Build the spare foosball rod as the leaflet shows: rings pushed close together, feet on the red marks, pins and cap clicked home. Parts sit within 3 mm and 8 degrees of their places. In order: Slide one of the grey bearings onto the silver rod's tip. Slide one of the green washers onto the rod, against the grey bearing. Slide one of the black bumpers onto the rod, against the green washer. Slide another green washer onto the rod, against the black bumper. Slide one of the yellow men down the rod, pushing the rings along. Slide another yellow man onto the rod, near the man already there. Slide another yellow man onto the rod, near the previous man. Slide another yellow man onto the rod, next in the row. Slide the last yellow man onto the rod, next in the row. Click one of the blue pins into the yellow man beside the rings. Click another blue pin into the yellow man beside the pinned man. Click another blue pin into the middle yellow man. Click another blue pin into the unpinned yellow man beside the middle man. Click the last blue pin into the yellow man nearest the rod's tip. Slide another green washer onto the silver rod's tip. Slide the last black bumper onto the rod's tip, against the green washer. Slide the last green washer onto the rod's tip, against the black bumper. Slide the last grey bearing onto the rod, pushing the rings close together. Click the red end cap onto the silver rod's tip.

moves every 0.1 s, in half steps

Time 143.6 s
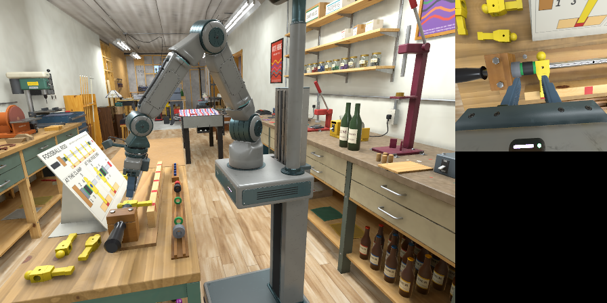C514 R416580443477597499482496598038e484459471

R445490407499502496500
R445502407
R446508405498500498500
R446508405496500497500
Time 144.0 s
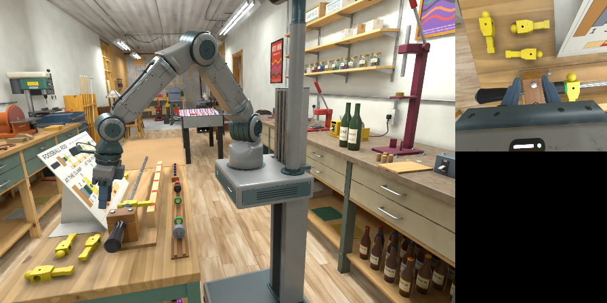C514 R404580423480598499483497598038e477469461

R445508407
R445512407498502498500
R447524408
R448538414496500499500
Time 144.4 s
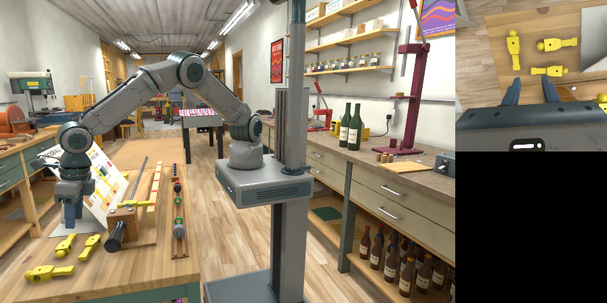C514 R392584402482598499484498599038e468485450

R457558430496500497500
R467574449
R482574470498502500500
R493560486
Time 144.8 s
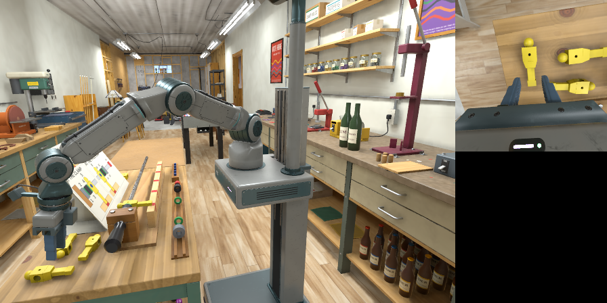C514 R386597393484599498485499599038e459504444

R498532498
hold
hold
hold
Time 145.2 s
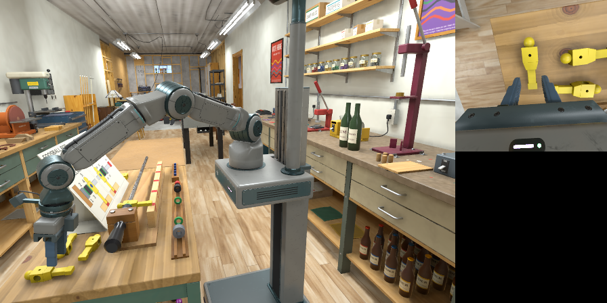C514 R386601392483599498485500599038e459507443

hold
hold
R500516502
R498532502
R498538502
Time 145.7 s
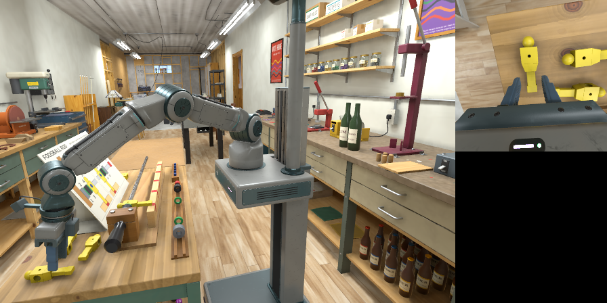C514 R386606393483599498485500599038e458509443

R498536500
R500534500
R500528502
R500516502
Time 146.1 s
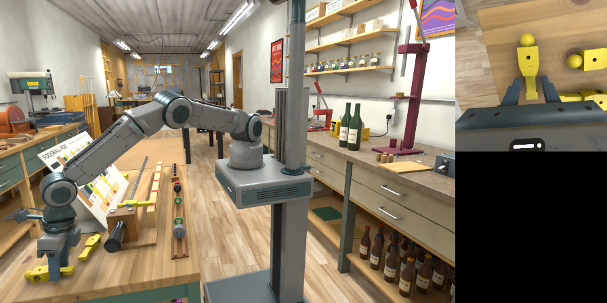C514 R386613393484599498485500599038e457513442

R500504500
hold
R500500500500500502462
hold
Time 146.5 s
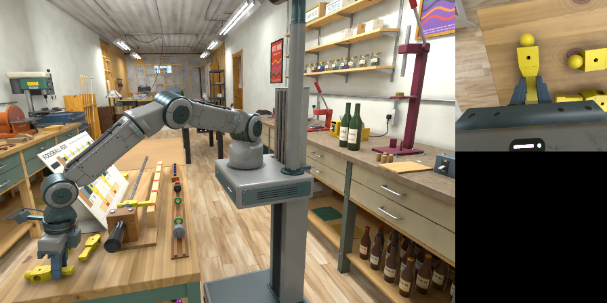C514 R386613393483598497485500599017e457514442

hold
hold
R500496500
R500476500
R500450500
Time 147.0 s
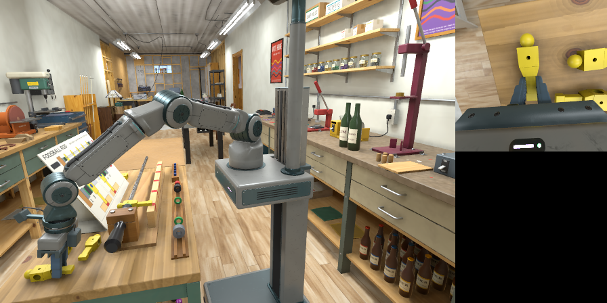C514 R386612393483598497485500599017e457512442

R502422500
R502404500500500498500
R502394502
R501394506
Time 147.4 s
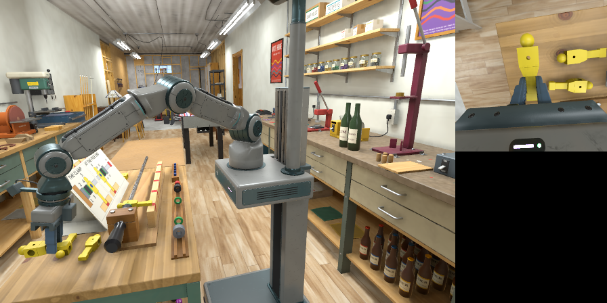C514 R386591393483599497485500599017e460501445

R504396519500498498500
R509402536
R516422560
R523444580
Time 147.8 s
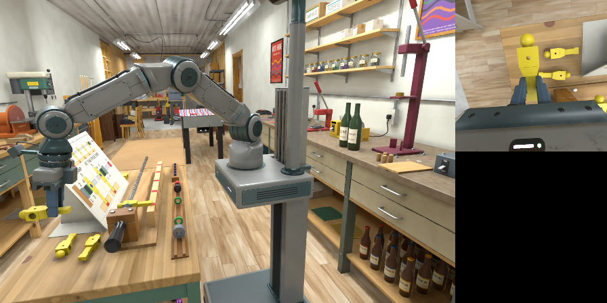C514 R388571401484599497484500599017e465486452

R526468595e535424548
R529486602e533434547
R530498604
R528500606
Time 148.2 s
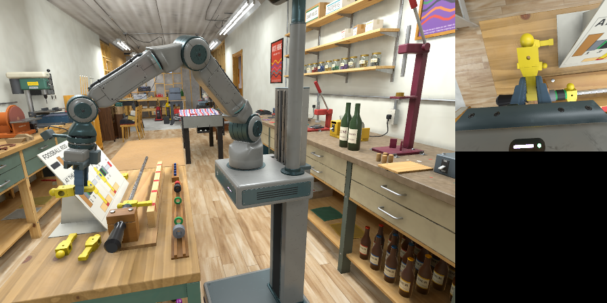C514 R394567422484599497484500599017e472471463

R528502606500500498500
R528502604
R528502604502498498500
R528502604
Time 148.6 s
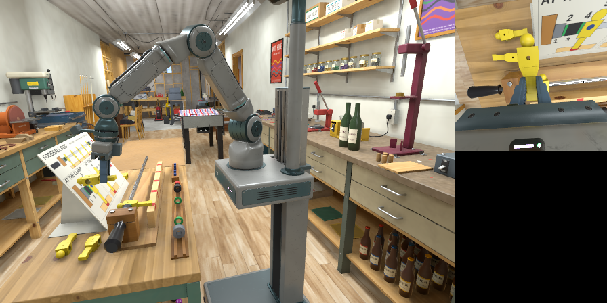C514 R400568445485599497483500599017e476461475

R528502604500500498500
R528500606
R530500606
R530502604
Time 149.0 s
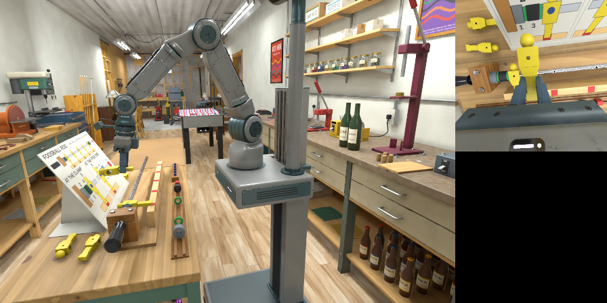C514 R406568468486599497483501599017e480455488

R528502604
R528502604502498498500
R528502606
R526502605
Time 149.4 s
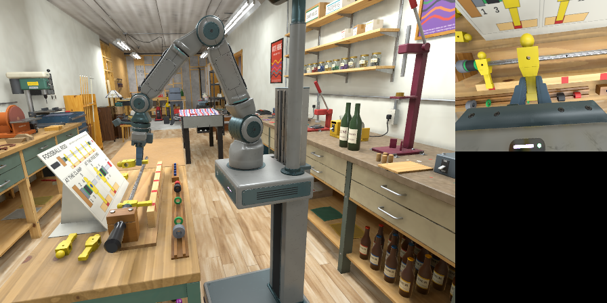C514 R413569491486599497482500598017e484451498

R522502606500500498500
R515502607
R507502607
R501504608
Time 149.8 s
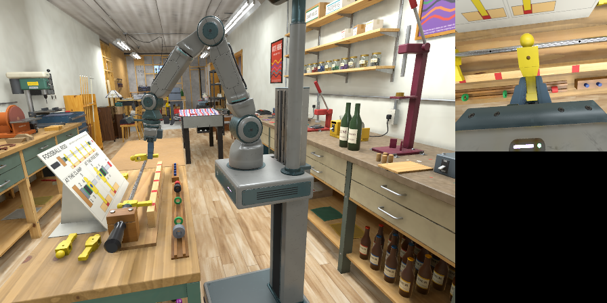C514 R416569514487599497482501598017e485450506

R493504607
R483502607
R477502605502500498500e458516524
R473502605e454520527
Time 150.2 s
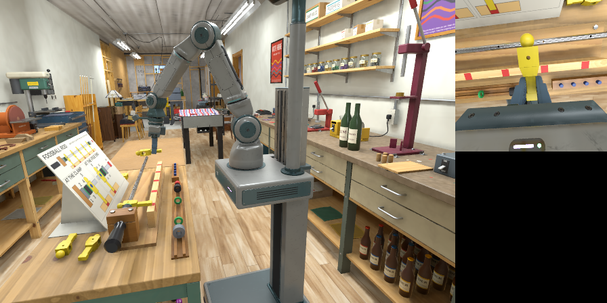C514 R413570534487599497482501598017e478452513

R471502604e454522536
R473504605500498500500e455526542
R473504605
R471502604
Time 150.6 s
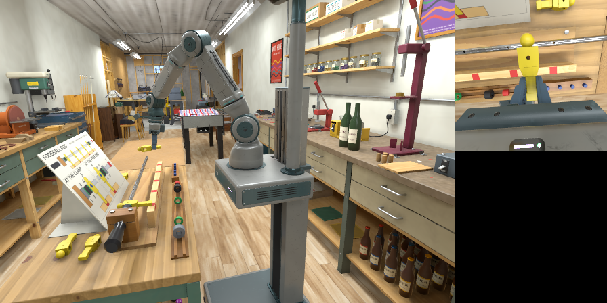C514 R406571560489599497481501598017e468458522

R471502604
R473502605
R473502605502500498500
R473502603
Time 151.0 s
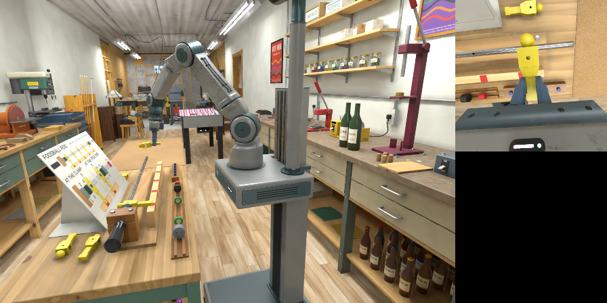C514 R400571583489599497481500598017e460466533

R471504602
R473504605
R473512603500498500500
R473524595
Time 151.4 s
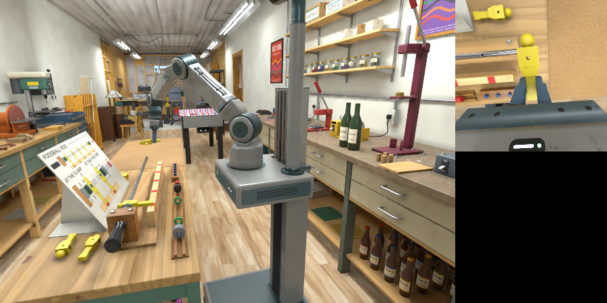C514 R395572603490599498481500598017e453478547

R477544575
R484562550
R492576521e476550520
R498580498
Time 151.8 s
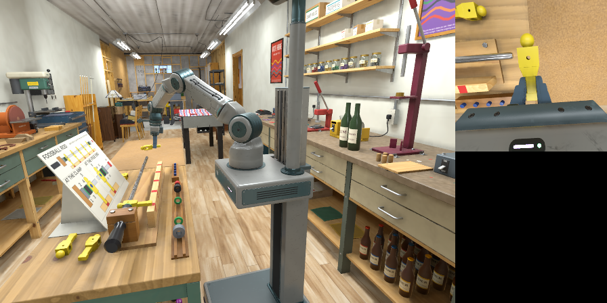C514 R390585617490599497480501598017e447492557

R501564486
R502542488
R504520493
hold
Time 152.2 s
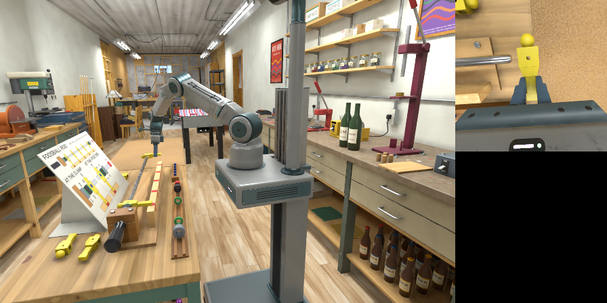C514 R391596615490599498480500598017e445495557

hold
hold
R499498494500500498500
R501496484
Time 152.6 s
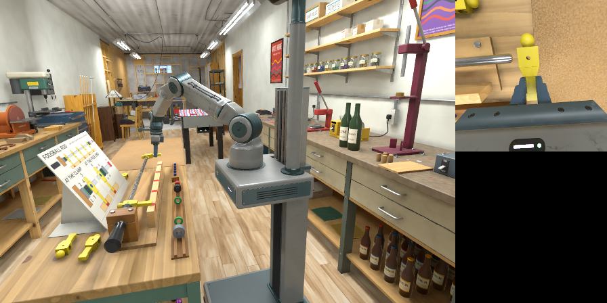C514 R391595615490600498480500598017e445495556

R502496478
R505498476
R505500476
R506500473
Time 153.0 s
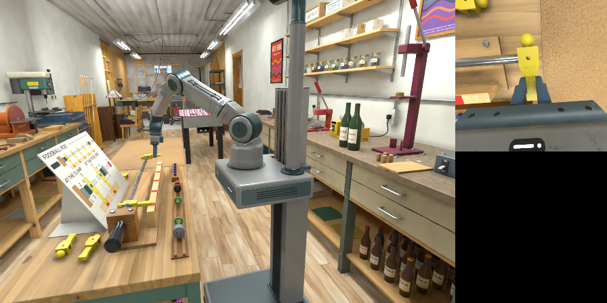C514 R391595610491600498480500598017e445492553

R506500471
R506498469
R507500467
R506498458
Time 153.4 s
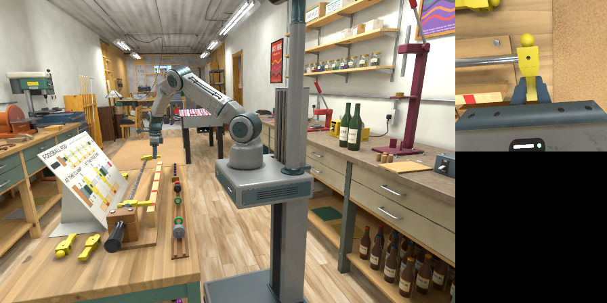C514 R393595603491600498480500598017e446487549

R511498437
R517500416
R520500398
R522498392
